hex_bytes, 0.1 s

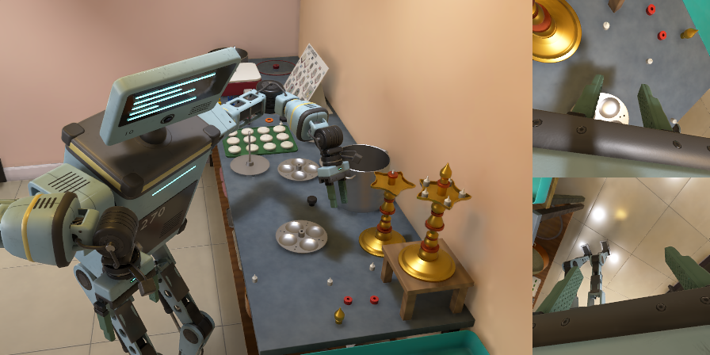R -266 786 727, 0 100 0, -55 0 -84, 110. L 232 961 1361, 18 89 -42, -67 -20 -72, 48. Base. Camera 1169, 0 54 84, 100 0 0

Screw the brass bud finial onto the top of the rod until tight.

80080080080080080000086D8B18DD84F7B5731915800800800
